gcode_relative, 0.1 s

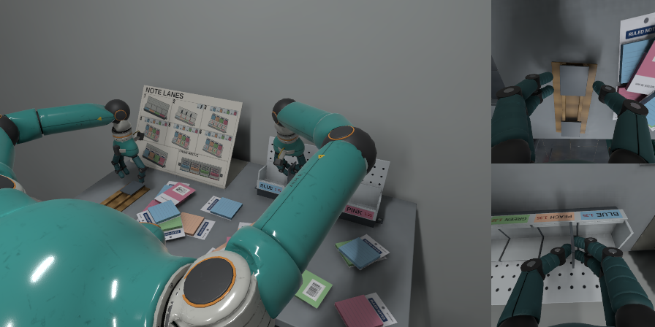R 659 -125 126, 33 0 -94, 0 100 0, 0, tips 0 -9 145, 12 7 146, -12 6 146. L 501 375 59, 1 1 -100, -6 -100 -1, 60, tips 0 39 146, 12 -38 146, -12 -38 147. Base. Camera -161 -363 690, 76 36 -54, 43 -90 -1

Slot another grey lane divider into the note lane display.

T2 G91 G1 X0.3 Y0.0 Z-0.9 A0.0 B0.0 C0.0 S59.9
